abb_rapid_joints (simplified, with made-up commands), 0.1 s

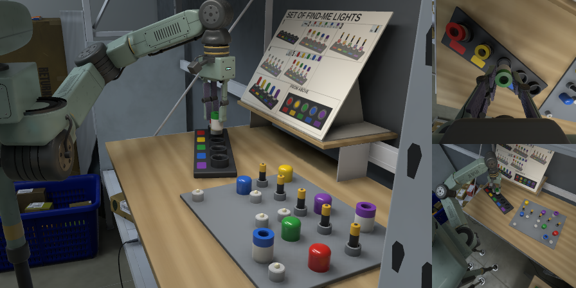R joints -77 109 65 101 65 109 117, 632 161 108, 0 0 -100, 50 -87 0, 30. Torso joints 569. Base. Camera 426 -828 376, 19 92 -33, 98 -20 -1
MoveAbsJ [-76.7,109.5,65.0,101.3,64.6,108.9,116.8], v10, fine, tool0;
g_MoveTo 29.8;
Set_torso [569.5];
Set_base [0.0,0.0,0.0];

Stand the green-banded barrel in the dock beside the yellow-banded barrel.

MoveAbsJ [-76.8,109.0,65.4,102.1,65.0,108.4,116.5], v40, fine, tool0;
g_MoveTo 20.1;
